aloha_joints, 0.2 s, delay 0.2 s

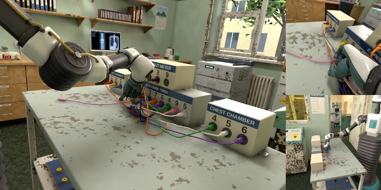R joints 18 40 77 72 -67 -13, 503 -400 838, -6 43 -90, 99 14 1, 13, tips 18 27 106, 17 67 107, 6 43 74, -10 40 66, -22 39 60. Torso joints 373. Base. Camera -294 -710 1109, 93 25 -27, 28 -96 8
[0.316, 0.699, 1.341, 1.251, -1.163, -0.229, 0.14, 0.018, 0.027, 0.106, 0.017, 0.067, 0.107, 0.006, 0.043, 0.074, -0.010, 0.040, 0.066, -0.022, 0.039, 0.060, 0.373, 0.000, 0.000, 0.000]

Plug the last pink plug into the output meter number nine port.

[0.254, 0.738, 1.477, 1.256, -1.160, -0.124, 0.09, 0.018, 0.029, 0.105, 0.017, 0.065, 0.107, 0.006, 0.044, 0.073, -0.010, 0.040, 0.065, -0.021, 0.039, 0.059, 0.373, 0.000, 0.000, 0.000]
